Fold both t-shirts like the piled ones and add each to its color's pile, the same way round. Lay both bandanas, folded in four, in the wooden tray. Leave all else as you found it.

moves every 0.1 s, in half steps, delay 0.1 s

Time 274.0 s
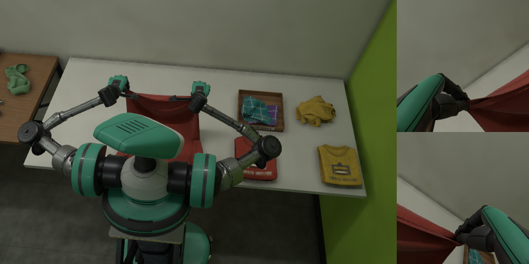C555 R506798501503594534509466594000t515546625i523556627m504554626r487547622l473549609e575793430 L426798509503594534491534406000t515453624i523444627m508444628r488453621l472451610e346788440

R509528535490500500500 L505528536490500500500
R511536545488500500500 L505536546488500500500
R510542549488500500500 L506542550488500500500
R510542549490500502500 L506542550490500502500
R510542547490500502500 L506542548490500502500
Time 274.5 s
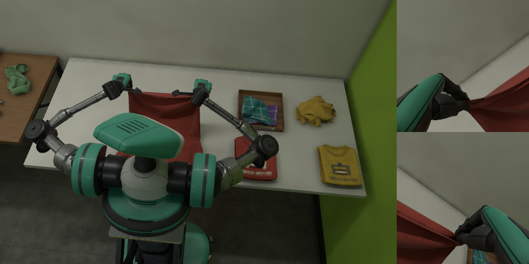C555 R509807511503597525509475596000t515546625i523556627m504554626r487547622l473549609e573796432 L427807519503597525491525404000t515453624i523444627m508444628r488453621l472451610e350792445

R509542545490500502500 L505544546490500500500
R507544545490500500500 L505544546490500500500
R505546544492500500500 L504546546492500502500
R505546544492500502500 L503546544492500502500
R505546542492500502500 L503546542492500500500
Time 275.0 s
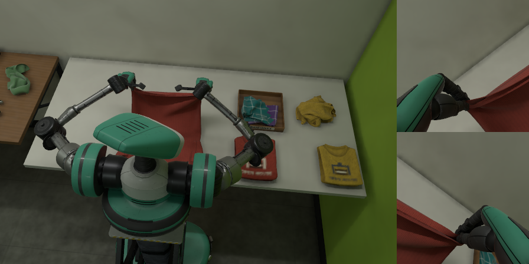C555 R511818522502599516509484598000t515546625i523556627m504554626r487547622l473549609e569799436 L429818530501599516491516402000t515453624i523444627m508443628r488453621l472451610e357796451

R503548542492500502500e481506516 L505546542492500500500
R503550542494500501500 L505548542494500501500
R504548540494500501500 L505548542494500501500
R504550538494500499500 L504550540494500501500e524508517
R504550538494500499500 L504550538494500499500
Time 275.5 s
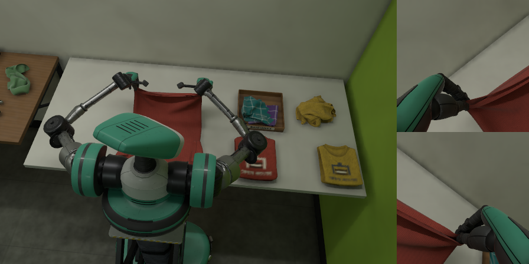C555 R512831533501600509509491599000t515546625i523556627m504554626r487547622l473549609e564802440 L430831541501600509490509401000t515453624i523444627m508443628r488453621l472451610e363800455

R502552538494500501500 L502550538496500501500
R501552536494500501500 L501552536496500501500
R503552534496500501500 L503554536494500501500
R503552534496500501500 L505554534494498499500
R503554534496500501500 L505554532494498501500
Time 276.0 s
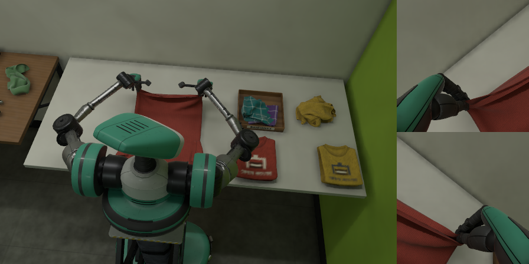C555 R513844542500600503509497600000t515546625i523557627m504554626r487547622l473549609e557805445 L431844550500600503490503401000t515453624i523444627m508443628r488453621l472451610e371803460

R503556532496500501500 L503554532496500501500
R502554530496500501500 L502554530
R501550526 L501550526500500500500
R500544520e476502511 L503544522
R501534514 L501532516500500500500
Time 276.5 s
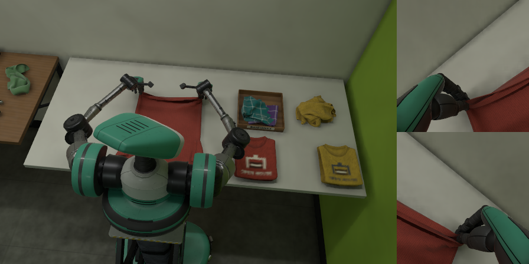C555 R513858550500600500509501600000t515546625i523557627m504554626r487547622l473549609e548808449 L431858558500600500490500400000t515453624i523444627m508443628r488453621l472451610e380806463

R502522510 L502522510
R501512506 L501512506
R500504502 L500504502
hold
hold
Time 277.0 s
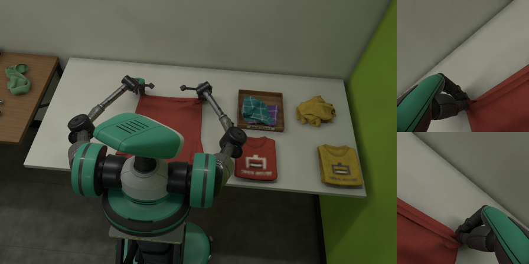C555 R514862552500600500509500600000t515546625i523557627m504554626r487547622l473549609e545808450 L432862560500600500490500400000t515453624i523444627m508443628r488453621l472451610e384808463

hold
hold
L502492500
L504484499500502500500
L510474500500506500500
L514468499500508500500
